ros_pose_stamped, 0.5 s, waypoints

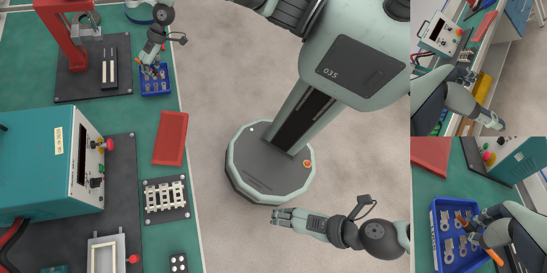R 262 -547 55, -1 1 -100, 99 -11 -1, 8, tips 13 29 104, 20 49 105, 5 50 105, -9 36 47. L 447 90 120, 0 -1 -100, -26 96 -1, 81, tips 13 10 103, 18 -89 104, 3 -89 105, -11 -90 102. Camera 637 -78 760, -35 -22 -91, -58 81 3
right_pose: {position: {x: 0.2624, y: -0.5471, z: 0.0546}, orientation: {x: -0.745, y: -0.667, z: -0.002, w: 0.006}}
right_gripper: {position: 0.0077}
right_thumb: {thumb_x: 0.0128, thumb_y: 0.0293, thumb_z: 0.1045}
right_index: {index_x: 0.0200, index_y: 0.0493, index_z: 0.1051}
right_middle: {middle_x: 0.0052, middle_y: 0.0498, middle_z: 0.1049}
right_ring: {ring_x: -0.0089, ring_y: 0.0359, ring_z: 0.0466}
left_pose: {position: {x: 0.4470, y: 0.0903, z: 0.1202}, orientation: {x: 0.132, y: -0.991, z: 0.004, w: 0.002}}
left_gripper: {position: 0.0806}
left_thumb: {thumb_x: 0.0126, thumb_y: 0.0103, thumb_z: 0.1033}
left_index: {index_x: 0.0177, index_y: -0.0890, index_z: 0.1043}
left_middle: {middle_x: 0.0034, middle_y: -0.0895, middle_z: 0.1053}
left_ring: {ring_x: -0.0106, ring_y: -0.0901, ring_z: 0.1021}

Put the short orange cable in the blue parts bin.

right_pose: {position: {x: 0.2653, y: -0.5316, z: 0.0494}, orientation: {x: -0.746, y: -0.666, z: -0.002, w: 0.006}}
right_gripper: {position: 0.0000}
right_thumb: {thumb_x: 0.0134, thumb_y: 0.0410, thumb_z: 0.1003}
right_index: {index_x: 0.0191, index_y: 0.0443, index_z: 0.1038}
right_middle: {middle_x: 0.0053, middle_y: 0.0448, middle_z: 0.1031}
right_ring: {ring_x: -0.0090, ring_y: 0.0359, ring_z: 0.0466}
left_pose: {position: {x: 0.4467, y: 0.0909, z: 0.1202}, orientation: {x: 0.134, y: -0.991, z: 0.004, w: 0.002}}
